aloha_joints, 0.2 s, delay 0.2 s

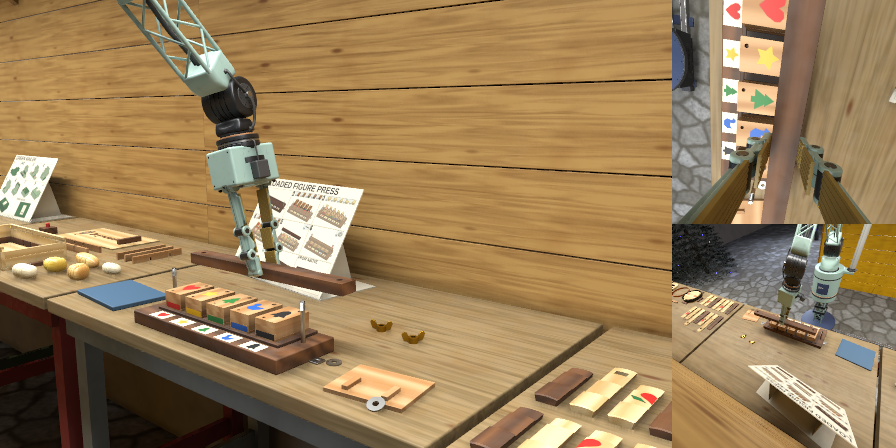R joints -1 42 94 -18 44 -77, 871 -57 996, 4 -22 -98, 100 2 4, 39. Torso joints 146. Base. Camera -4 -1063 1306, 73 66 -17, 67 -74 -1
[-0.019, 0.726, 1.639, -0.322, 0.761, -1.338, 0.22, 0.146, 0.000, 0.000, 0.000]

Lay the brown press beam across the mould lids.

[-0.076, 0.680, 1.722, -0.306, 0.759, -1.288, 0.18, 0.146, 0.000, 0.000, 0.000]
